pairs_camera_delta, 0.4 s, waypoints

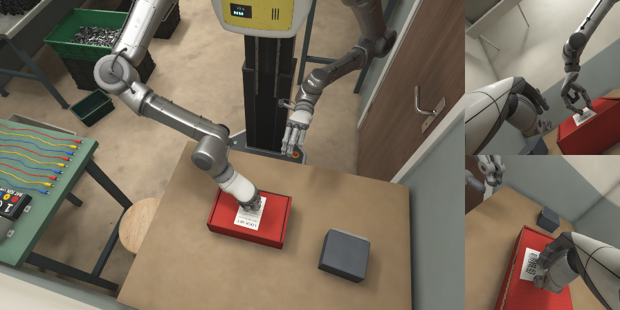R 43 145 923, 6 52 85, 81 47 -34, 22, tips 15 31 134, 26 69 135, 7 70 135, -11 43 71. L 176 -8 924, -22 97 9, 25 -3 97, 18, tips 16 -34 134, 26 -67 135, 7 -68 136, -11 -43 71. Base. Camera 1808, -7 -53 -84

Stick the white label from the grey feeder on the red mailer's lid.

R: position x=+7 y=-15 z=+20 rotation rx=+0.1 ry=+0.0 rz=+0.0 grip=+1 thumb thumb_x=+0 thumb_y=+0 thumb_z=+0 index index_x=+0 index_y=+0 index_z=+0 middle middle_x=+0 middle_y=+0 middle_z=+0 ring ring_x=+0 ring_y=+0 ring_z=+0 | L: position x=+0 y=-1 z=+0 rotation rx=-0.1 ry=+0.0 rz=+0.0 grip=-1 thumb thumb_x=+0 thumb_y=+0 thumb_z=+0 index index_x=+0 index_y=-1 index_z=+0 middle middle_x=+0 middle_y=+0 middle_z=+0 ring ring_x=+0 ring_y=+0 ring_z=+0 | base forward=+0 left=+0 turn_left=+0.0
